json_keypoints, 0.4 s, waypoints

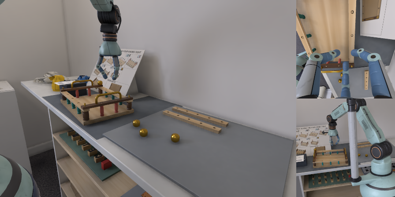R 459 286 151, 1 1 -100, 79 -62 0, 34, tips 0 -25 146, 21 12 146, -22 13 146. Base. Camera 33 -362 284, 69 66 -30, 70 -71 3
{"arm": {"points": [458.0, 284.8, 271.1, 438.2, 302.6, 151.0, 480.3, 269.5, 151.1], "thumb": [0.0, -24.7, 146.4], "index": [21.4, 12.0, 146.1], "middle": [-21.6, 12.9, 146.2]}, "base": [0.0, 0.0, 0.000]}

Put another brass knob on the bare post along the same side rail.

{"arm": {"points": [435.0, 187.7, 268.2, 409.2, 188.3, 148.1, 462.1, 188.5, 148.4], "thumb": [0.0, -23.4, 146.4], "index": [21.9, 10.5, 146.0], "middle": [-20.9, 12.7, 146.1]}, "base": [-0.5, -0.4, 0.000]}
